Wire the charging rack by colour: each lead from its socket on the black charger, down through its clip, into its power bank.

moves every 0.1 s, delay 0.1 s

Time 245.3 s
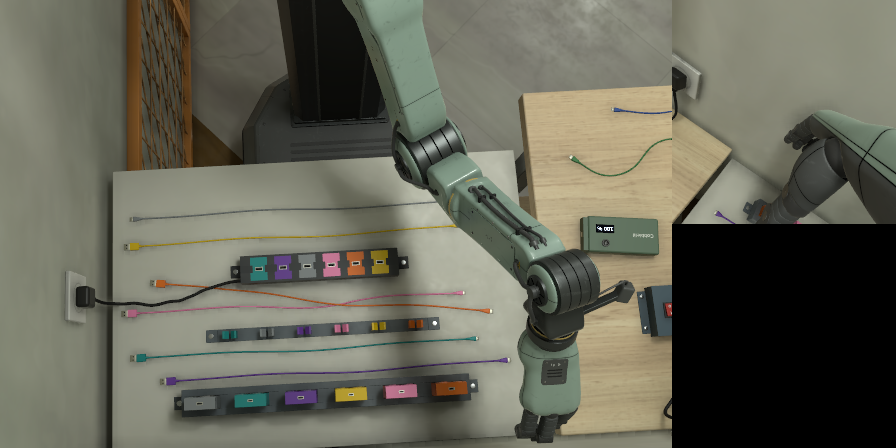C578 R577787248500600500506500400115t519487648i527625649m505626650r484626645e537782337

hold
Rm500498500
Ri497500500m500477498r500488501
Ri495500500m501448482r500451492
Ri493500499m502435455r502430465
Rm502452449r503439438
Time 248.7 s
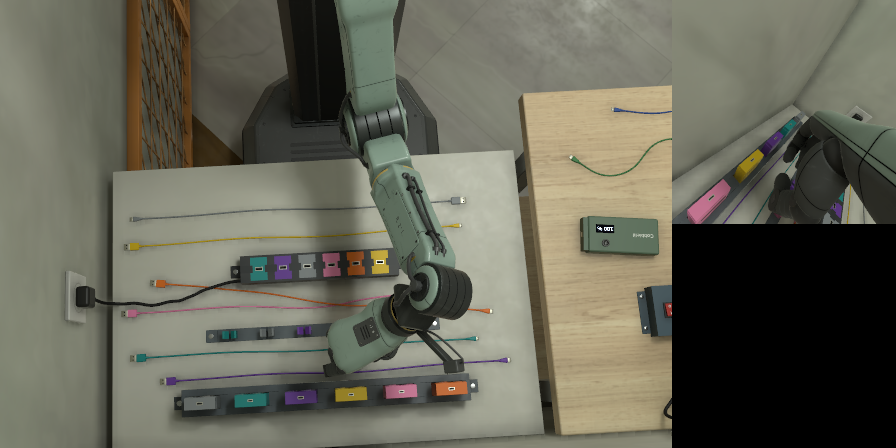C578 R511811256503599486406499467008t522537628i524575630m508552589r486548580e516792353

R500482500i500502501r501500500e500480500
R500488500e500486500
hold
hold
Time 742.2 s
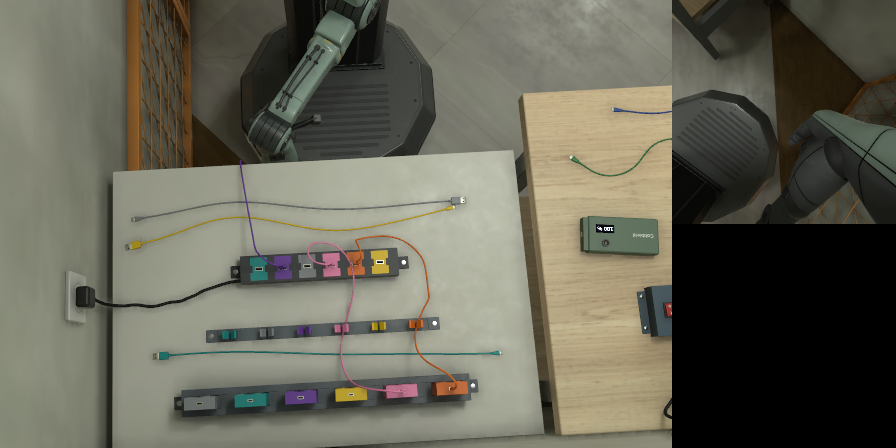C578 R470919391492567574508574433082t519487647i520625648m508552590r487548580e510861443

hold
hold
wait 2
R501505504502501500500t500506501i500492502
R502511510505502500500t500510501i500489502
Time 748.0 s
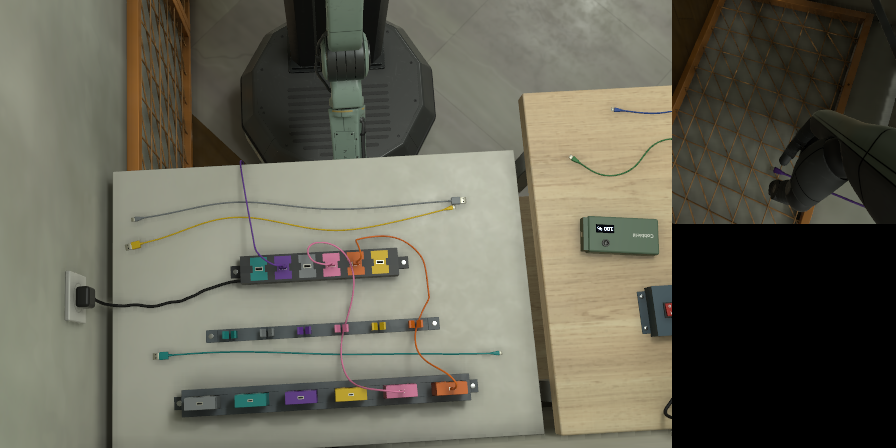C578 R453936358438539568426500433012t520534649i521579650m508552590r487548580e505859409

R499499499500505500500t500505500i501495500
R499499499500503500500t500505500i501495500
Rt500502500i500498500
Rt500506498i500493498m500500499r500500499
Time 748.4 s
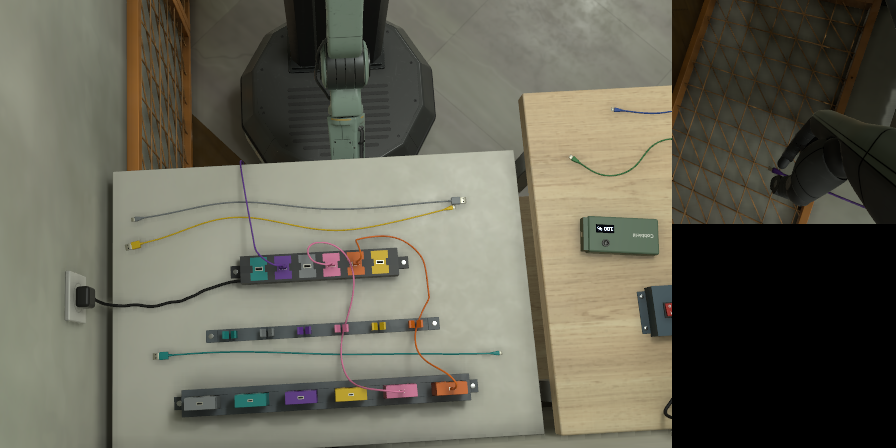C578 R453936358443539572422500438002t520541649i522572650m508552590r487548580e505858406

Rt500501500i500499500r500500501
Rt500505499i501496499r500500499
Rt501512496i502489496m500500497r500500497
Rt500499500i500501500m500500501r500501500
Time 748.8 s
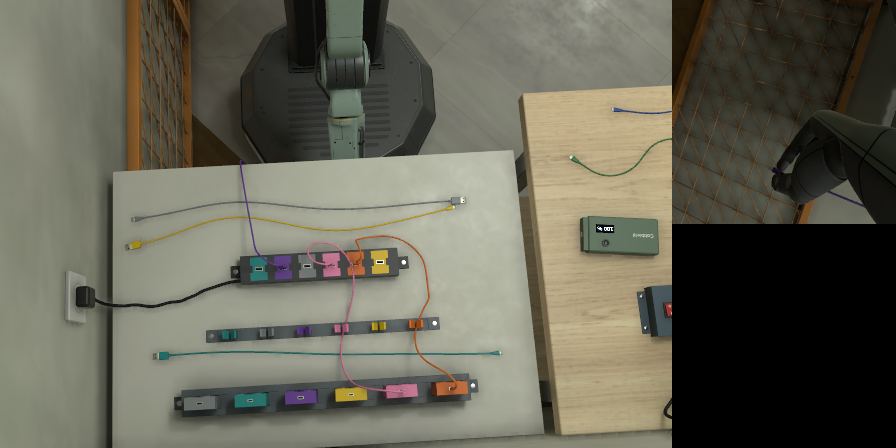C578 R453936358443539572422500438000t520545648i522568649m508552589r487548579e505858406

Rt500504499i500497499m499500500r500500501
Rt502512496i502488496m500500498r500500498
Rt503522491i504479491m500500496
Rt502520492m500500496
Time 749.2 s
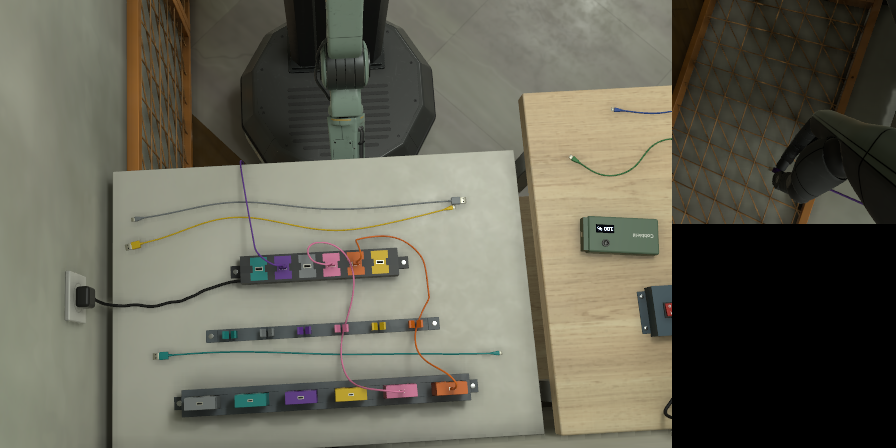C578 R453936358443539572422500438000t520547647i523565649m508552586r487549577e505858406

Rt502518493i502482492m500500496r500500497
Rt502516494i500484493m500500496r500500497
Rt503515495i501485494m500500496r500500497
Rt503514495i502487495m500500496r500501497
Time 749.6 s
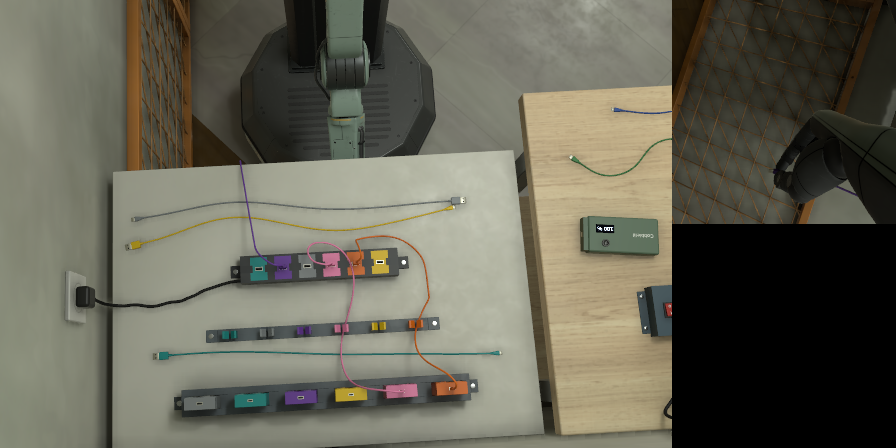C578 R453936358443539572422500438000t518547647i522565649m508552582r487549573e505858406

Rt503512496i502488496m500500496r500501497
Rt503510497i502490497r500501497
Rt502509497i501491497m500501497r500501497
Rt502507499i501493498
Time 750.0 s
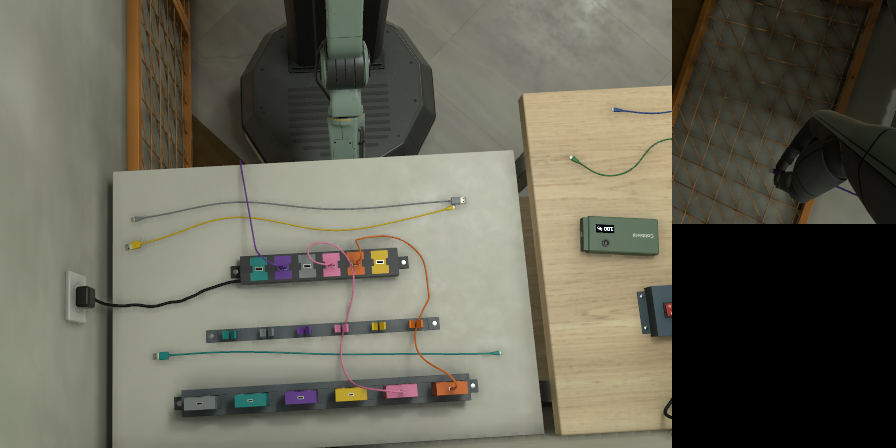C578 R453936358443539572422500438000t518547647i522566649m508553578r487550570e505858406

Rt502504499i501496499m500501498r500501498
Rt501503499i500498499r500501499
Rt502505498i501495498m500500502r500500501
Rt502510497i501491497m500500502
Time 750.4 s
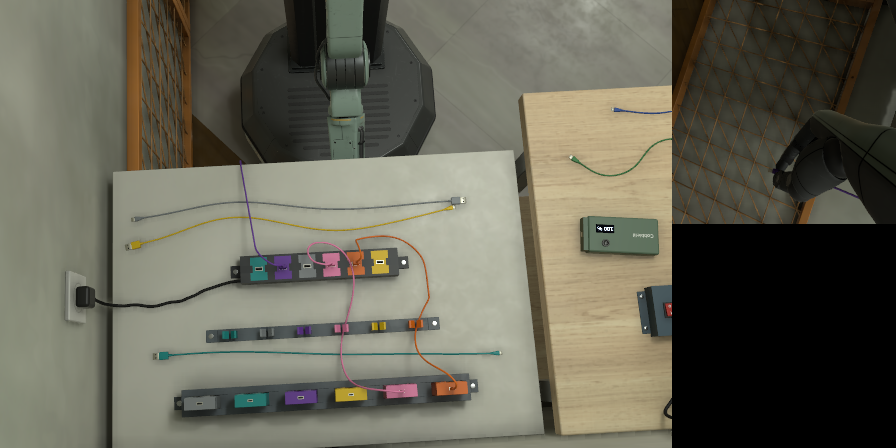C578 R453936358443539572422500438000t519546648i522566649m508554576r487551568e505858406

Rt502511496i502489496m500500501
Rm500500499r500501499
Rt502511497i502489496
hold
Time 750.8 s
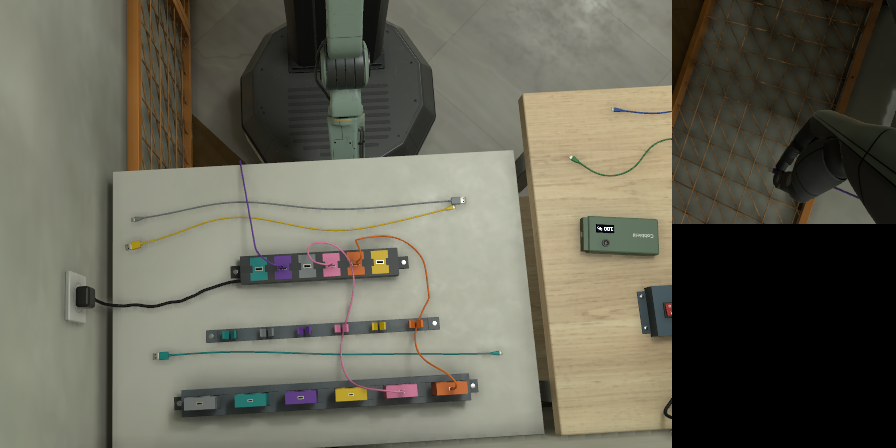C578 R453936358443539572422500438000t519547647i522566649m508554577r487551568e505858406

Rm500500499
hold
hold
B497500500
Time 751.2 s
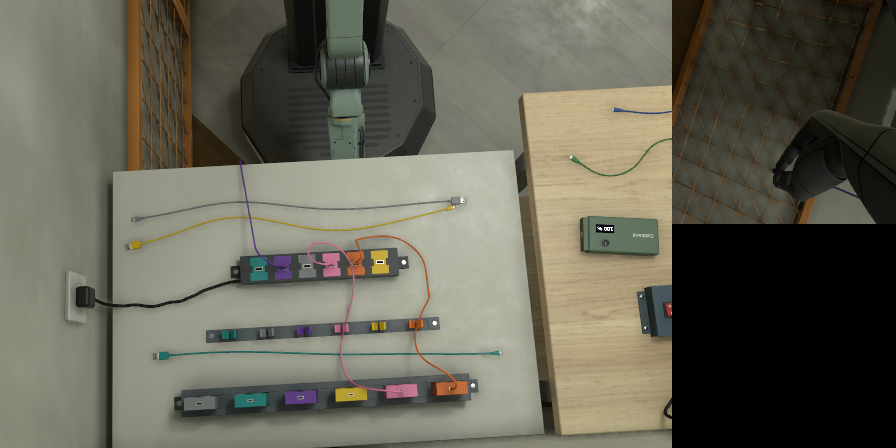C578 R453936358443539572422500438000t519547648i523566649m508554576r487552568e505858406

B488500500
B475500500
B466500500
B467500501
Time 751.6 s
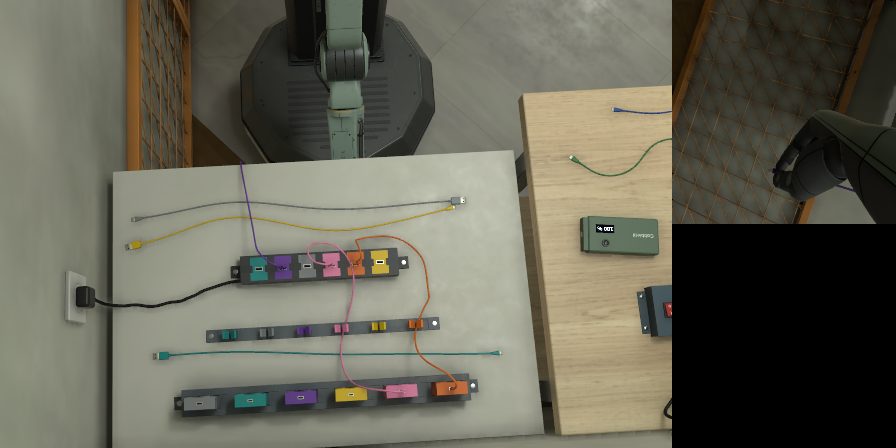C578 R453936370443539572422500438000t519547648i523566649m508554576r487552568e504858416

B478500501
hold
hold
hold
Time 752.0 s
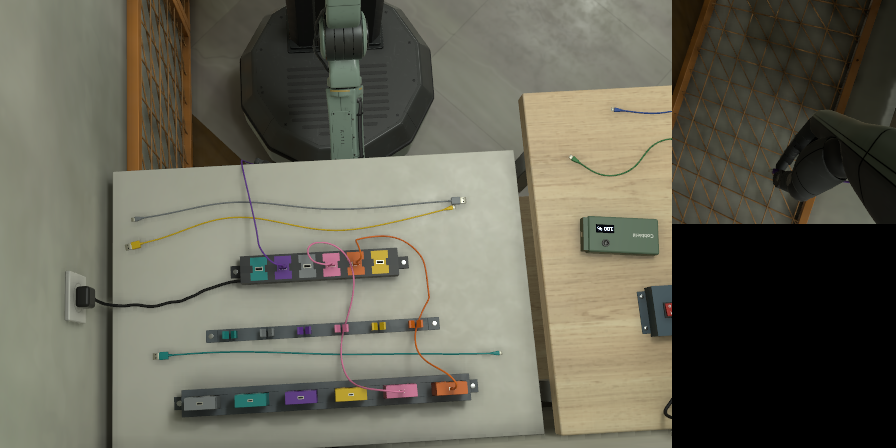C578 R453936373442539572422500437000t519547648i523566649m508554576r487552568e504858422

hold
hold
hold
hold
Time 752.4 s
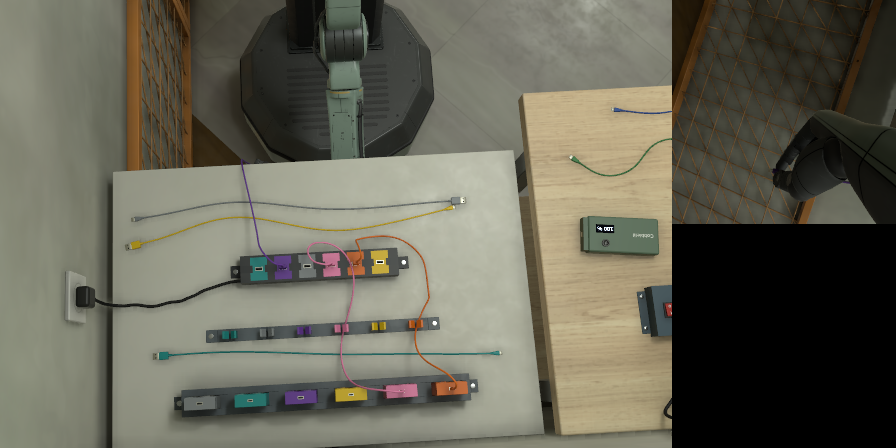C578 R453936373442539572422500437000t519547648i523566649m508554576r487552568e504858421

R503498498500495500500
R508494496501489500500
R514488494501482500500
R520482491501477500500
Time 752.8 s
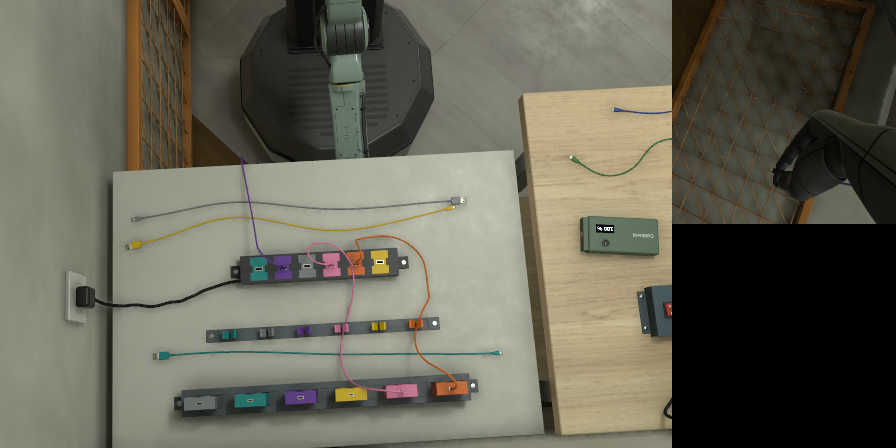C578 R457932370429539559437501423000t519547648i523566649m508554576r487552568e505860431

R528474491502474502500
R535467493502474503500
R538461498503479503500
R536458504505487502500
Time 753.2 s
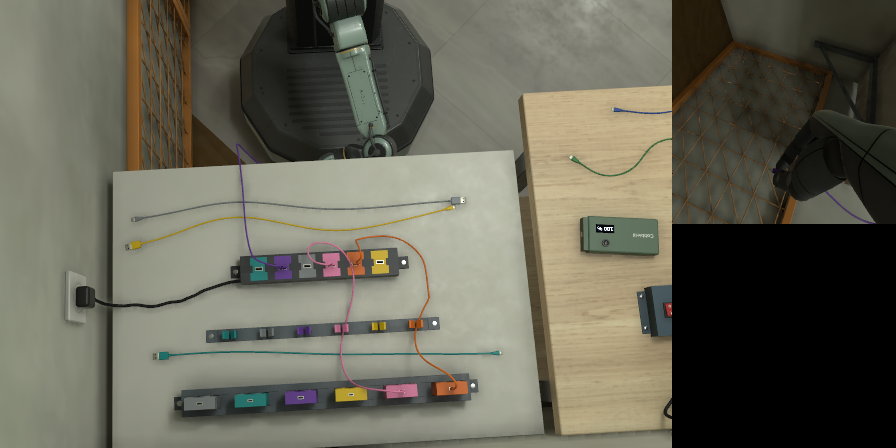C578 R469919366413535534464502407000t519547648i523566649m508554576r487552568e502862450

R525459512509497497500
R512461519512505491500
R500466522514509486500
R490472523515510481500
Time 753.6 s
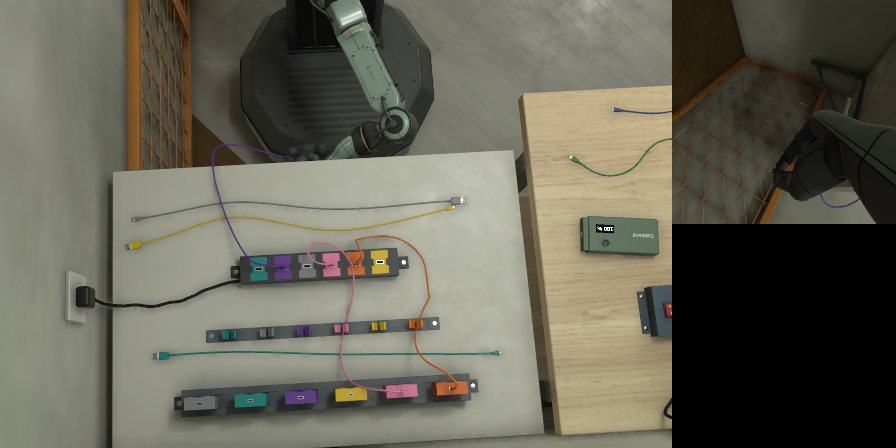C578 R476902374418540541465521409000t519547648i523566649m508554576r487552568e499861457

R486477522514509478500
R486482517510506478500
R487485513507504478500
R489485510503501479500
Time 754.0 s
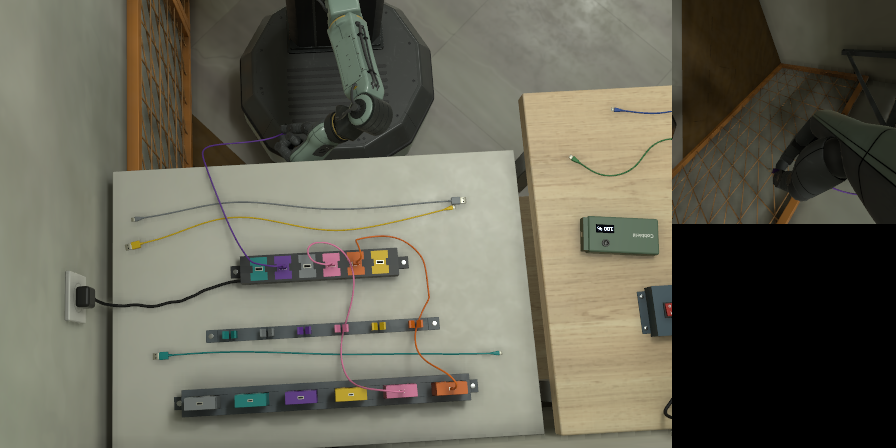C578 R471894383442559556471549418000t519547648i523566649m508554576r487552568e501861459

R491484506499499480500
R491485505498498480500
R492484502495497481500
R494482497491496483500
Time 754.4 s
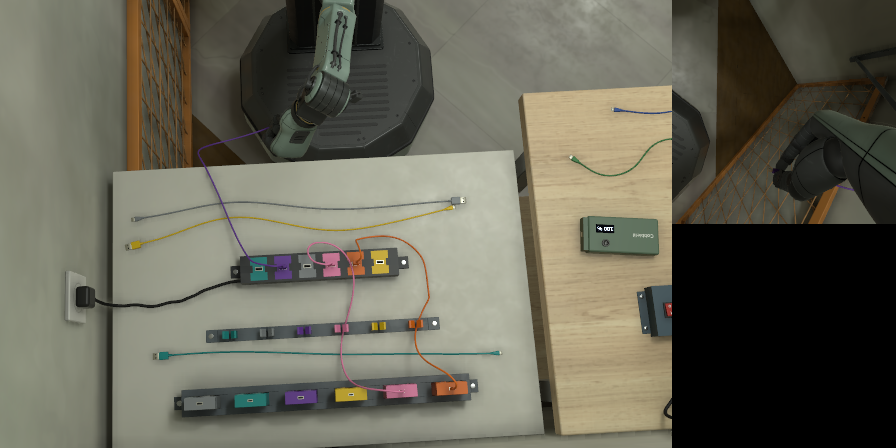C578 R468887384460578549490549413000t519547648i523566649m508554576r487552568e505861459

R494481495490496484500
R494479494488495484500
R495476491485495485500
R495473489483495486500
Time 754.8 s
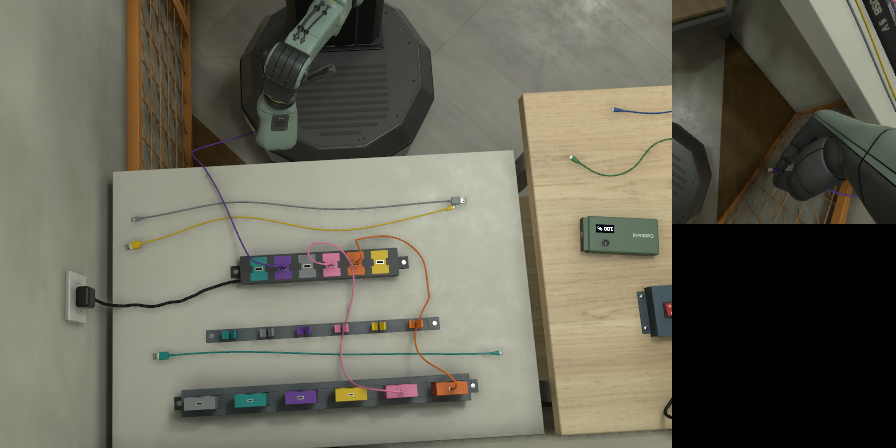C578 R467880381476592531505533406000t519547648i523566649m508554576r487552568e507861456

R496470486482495486500
R497466483481496485500
R498462481480498483500
R500458476480500480500
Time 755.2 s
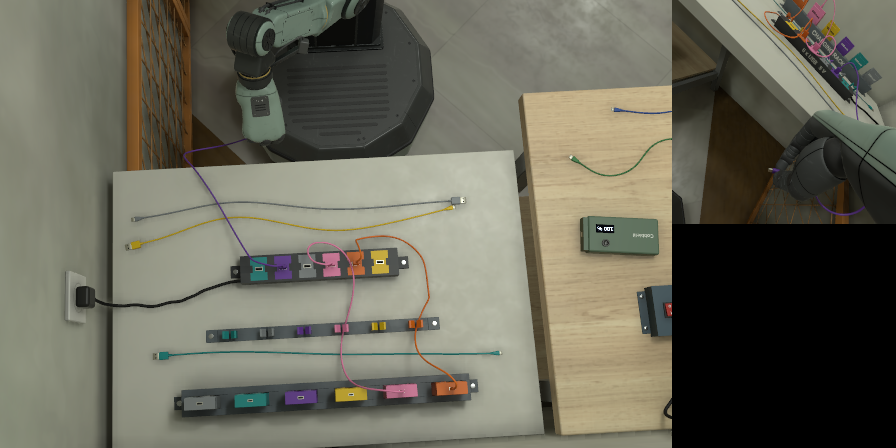C578 R466862371500600497515497401000t519547648i523566649m508554576r487552568e503862448

R505456471483502478500
R512458465491507477500
R518463460498512477500
R522470457502516481500
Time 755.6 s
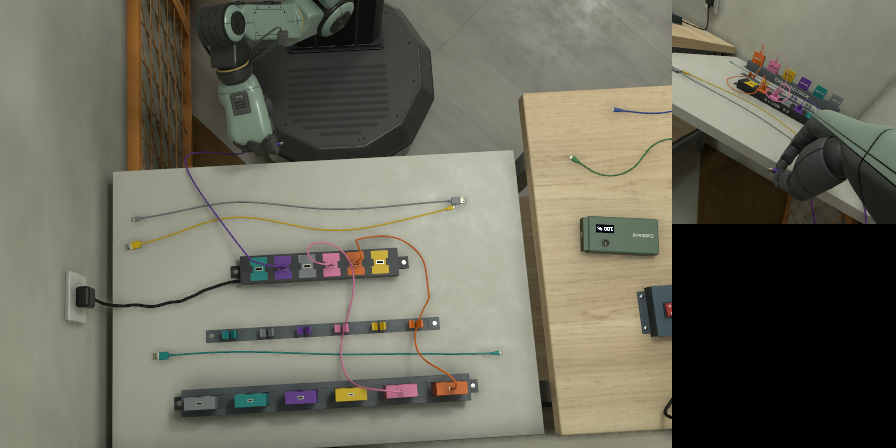C578 R473844354531594484498483401000t519547648i523566649m508554576r487552568e492861437

R524474456505520485500
R523475456505524487500
R521475455503528489500
R517477455502530490500
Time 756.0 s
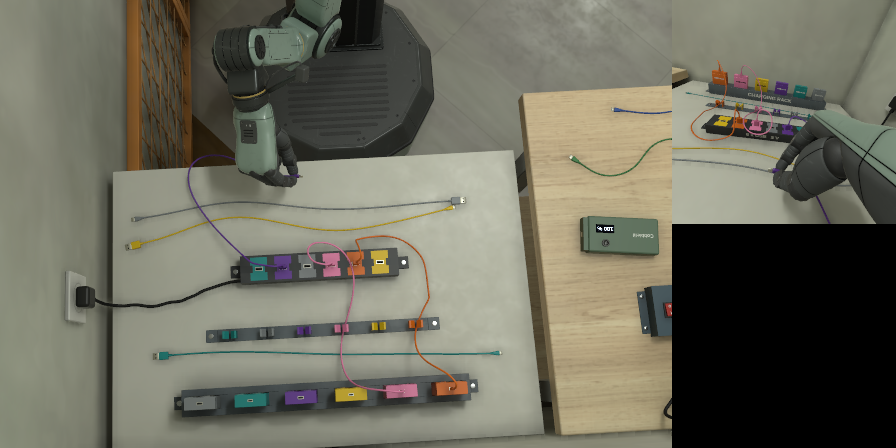C578 R482833334540588476460494409000t519547648i523566649m508554576r487552568e489858423

R513480457500531490500
R509484459498533491500
R507488462498533493500
R506491466496532495500
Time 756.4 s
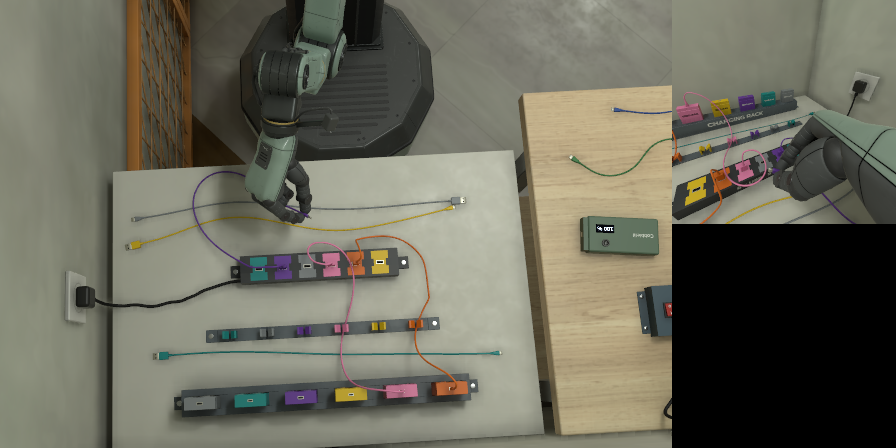C578 R485826316535583456422500438000t519547648i523566649m508554576r487552568e494854409

R504494470495532497500
R504496473495531500500
R505498474493529503500
R506501473492527504500
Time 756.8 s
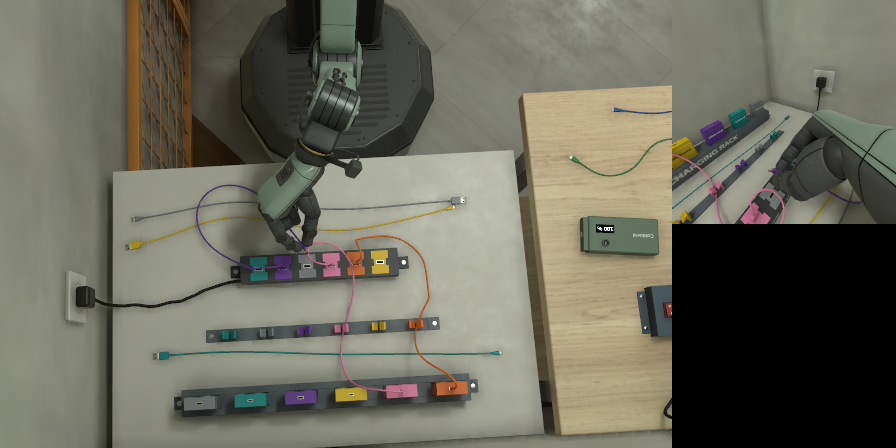C578 R485824305515578440404498473000t519547648i523566649m508554576r487552568e504851403

R506507467493524504500
R506513461494521504500
R505521458495516502500
R503528457497511500500
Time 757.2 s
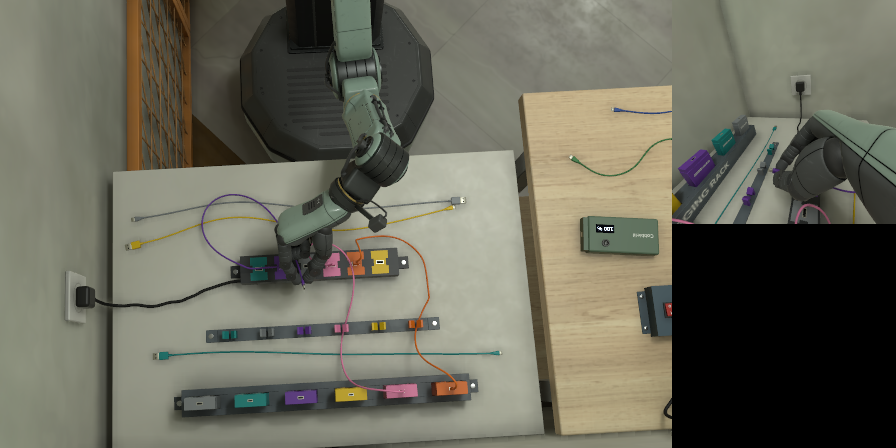C578 R486831286490572432401493507000t519547648i523566649m508554576r487552568e511847395

R501530459498507499500
R501528461499504498500
R502522467
R502516475
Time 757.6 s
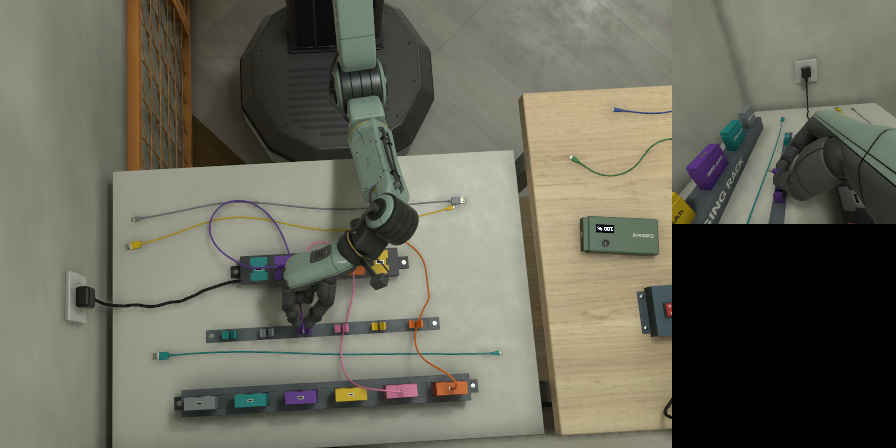C578 R486841271488572432401495513000t519547648i523566649m508554576r487552568e512841386

R502510484
R502505491
hold
hold
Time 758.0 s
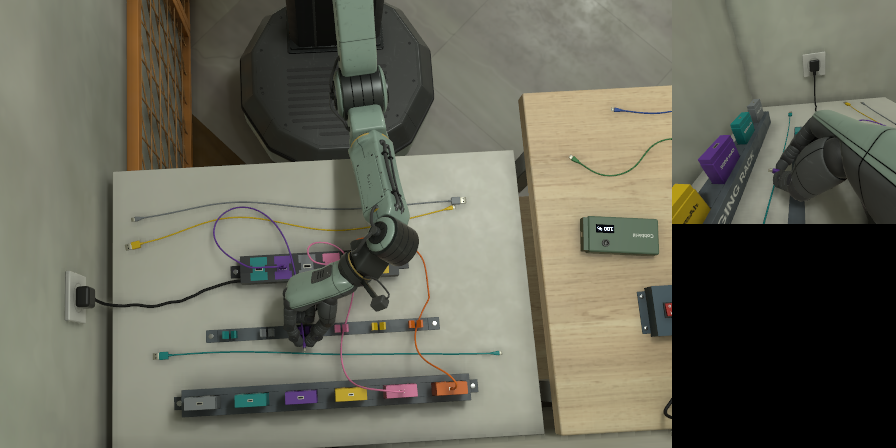C578 R486844266488572432401495512000t519547648i523566649m508554576r487552568e512839384

hold
Rt502511496r499499503
hold
hold
Rr499499503
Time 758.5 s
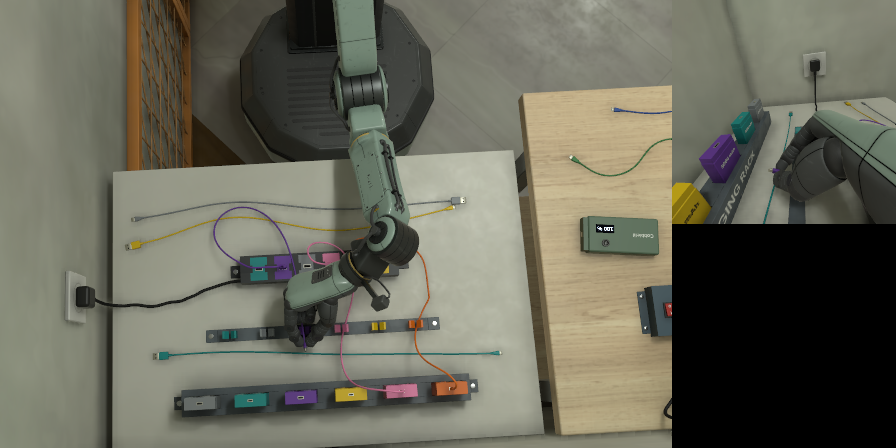C578 R486844266488572432401495512000t519547648i523566649m508554576r485550571e512839384

hold
Rr499500503
Rr499500503
Rr499500503
Rr500500503
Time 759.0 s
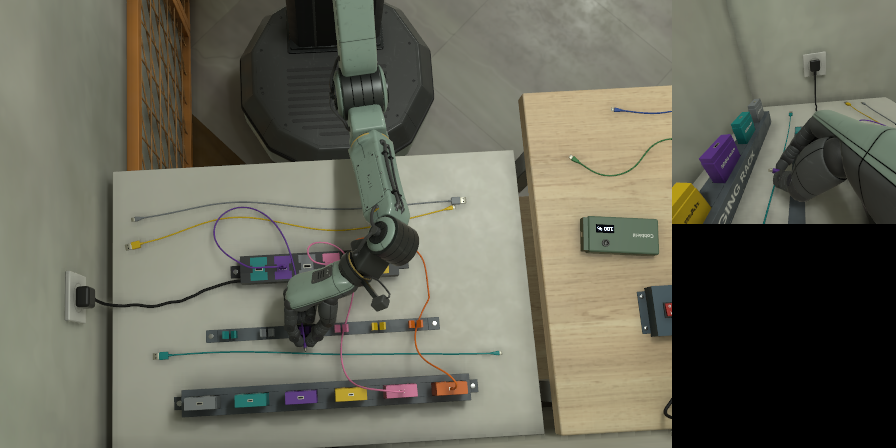C578 R486844266488572432401495512000t519547648i523566649m508554576r484550575e512839384

Rr500500503
Rr500500503
Rr500500503
Rr501497499
Rr501500503
hold
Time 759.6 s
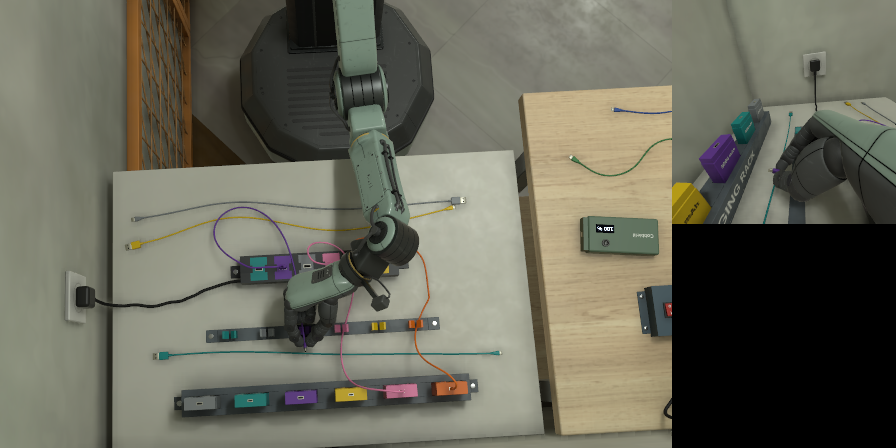C578 R486844266488572432401495512000t519547648i523566649m508554576r485548578e512839384

Rr500500503
Rr499500503
Rr499501503
Rr499501503
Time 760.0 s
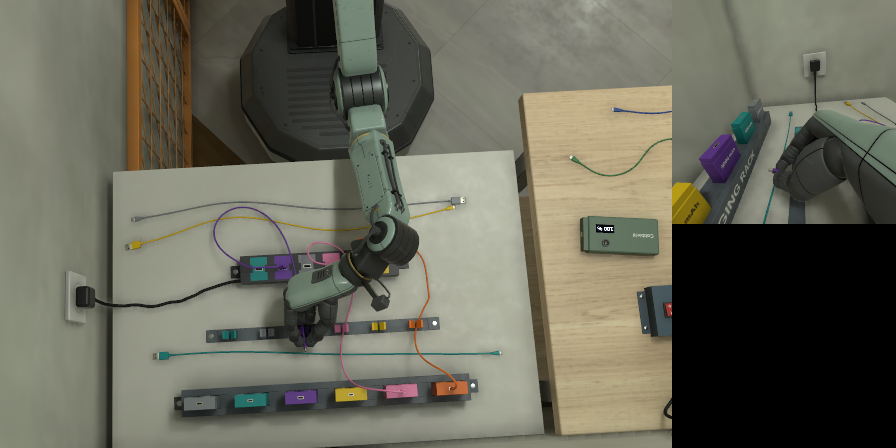C578 R486844266488572432401495512000t519547648i523566649m508554576r484549583e512839384

Rr500501503
Rr500501503
Rr501501503
Rr500501503
